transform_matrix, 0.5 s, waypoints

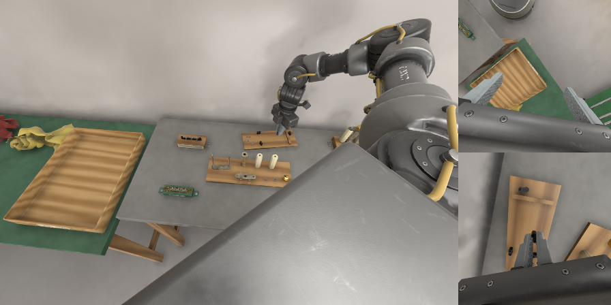R 433 -540 75, 0 0 -100, -99 12 0, 8. L 505 380 444, 0 0 -100, 0 100 0, 110. Head -35 55. Camera 109 -42 697, 47 -33 -82, -57 -82 0
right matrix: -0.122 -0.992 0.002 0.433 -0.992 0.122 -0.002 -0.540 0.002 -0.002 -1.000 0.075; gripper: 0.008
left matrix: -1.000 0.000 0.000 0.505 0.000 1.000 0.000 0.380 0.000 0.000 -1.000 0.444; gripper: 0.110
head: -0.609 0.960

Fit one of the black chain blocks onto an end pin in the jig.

right matrix: -0.302 -0.953 0.000 0.453 -0.953 0.302 -0.003 -0.363 0.003 -0.001 -1.000 0.144; gripper: 0.000
left matrix: -1.000 -0.002 0.000 0.506 -0.002 1.000 0.000 0.381 0.000 0.000 -1.000 0.444
